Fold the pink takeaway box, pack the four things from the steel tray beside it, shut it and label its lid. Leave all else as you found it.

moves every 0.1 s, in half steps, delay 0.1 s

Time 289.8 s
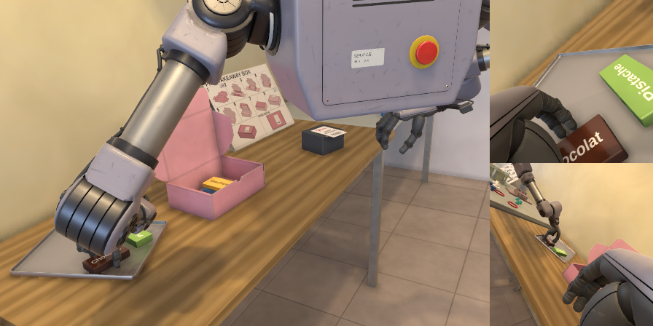C522 R587603519466594499406466495035t515522625i523571626m505571625r487572622l467572609e680529475 L406648479500600500578500437068t515495624i524412625m505413625r489460567l473462560e443573388

Lt500495500i500505500m500505500
Lt500495500i500505500m500505500
Lt500495500i500505500m500505500
Lt500496500i500505500m500505500
Lt500496500i500505500m500505500
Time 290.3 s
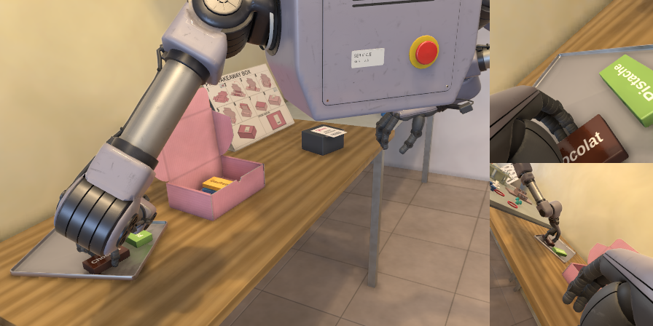C522 R587603519466594499406466495035t515522625i523571626m505571625r487572622l467572609e680529475 L406648479500600500578500437050t515486624i523421625m505422625r489460567l473462560e443573388

Lt500501500i500505500m500501500
Lt500499500i500501500
Lt500494500i500501500m500502500r500500499l500500499
Lt501488499i500502500m500505499r500500497l500500497
Lt501487498i500504499
Li500505499m500506498r500500497l500500497
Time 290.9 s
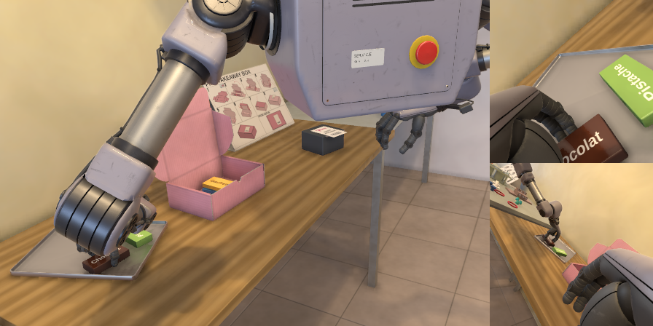C522 R587603519466594499406466495035t515522625i523571626m505571625r487572622l467572609e680529475 L406648479500600500578500437046t515485624i523423626m505424626r489460565l473462558e443573388

Lt500488499i499507499m500508498r500500497l500500498
Lr500500497l500500498
Lr500500497l500500498
hold
Lt501487498r500499497l500499498
hold
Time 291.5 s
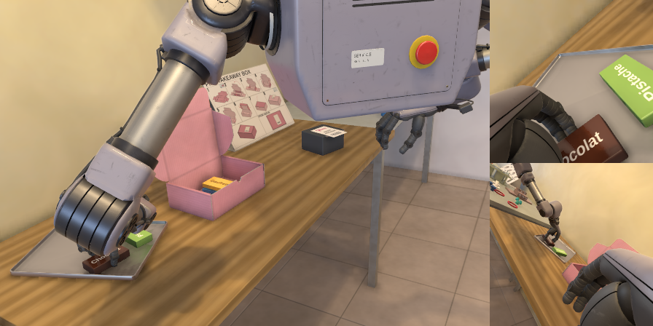C522 R587603519466594499406466495035t515522625i523571626m505571625r487572622l467572609e680529475 L406648479500600500578500437045t515485625i523424625m505424625r489460560l473462554e443573388

L500494500
L500472500r500499498l500499498
L500448502
L507442511500504500500
L517450522500512500500
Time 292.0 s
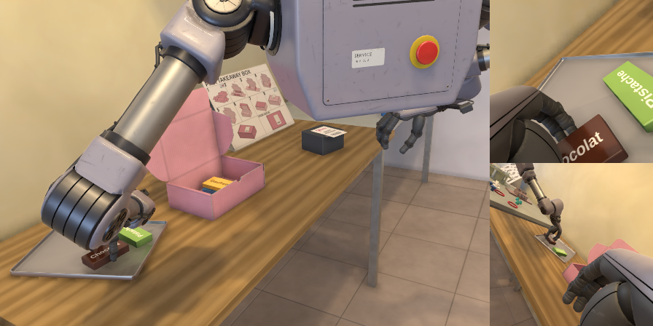C522 R587603519466594499406466495035t515522625i523571626m505571625r487572622l467572609e680529475 L406643479500600500578500437045t515485624i523424625m505424625r488458556l472461552e439568387

L533464536500524500500
L542474547500534500500
L550478556500538498500
L552480558500538498500
L554482560500538500500
